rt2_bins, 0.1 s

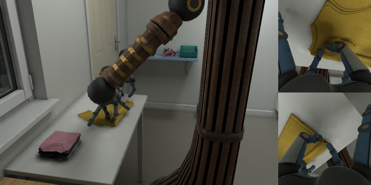R 461 -354 856, 1 -1 -100, -99 14 -1, 29, tips 0 -24 179, 143 0 160, 0 24 178, -140 0 163. L 486 -51 828, 0 0 -100, 81 -58 0, 12, tips 0 16 179, 146 0 158, 0 -16 179, -143 0 160. Base. Camera 85 1178 1521, 17 -91 -38, -98 -18 -1

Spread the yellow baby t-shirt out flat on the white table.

0 128 128 128 128 128 128 217 128 128 128 128 128 128 128 128 128 128 128 128 128 128 128 128 128 128 239 128 128 128 128 128 128 128 128 128 128 128 128 128 128 128
